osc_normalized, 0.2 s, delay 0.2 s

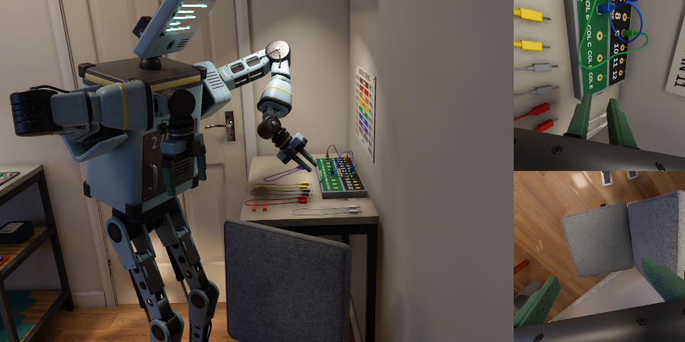R 377 -264 247, 0 0 -100, 1 100 0, 110. L 436 340 113, 65 28 -71, 71 12 70, 22. Base. Camera 1125 -1091 637, -51 80 -32, 85 52 -6

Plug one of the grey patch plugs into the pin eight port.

[0.000, 0.000, 0.000, 0.000, 0.000, 0.000, -1.00, -0.123, -0.020, -0.045, 0.331, 0.105, -0.356, 0.61, 0.000, 0.000, 0.000]
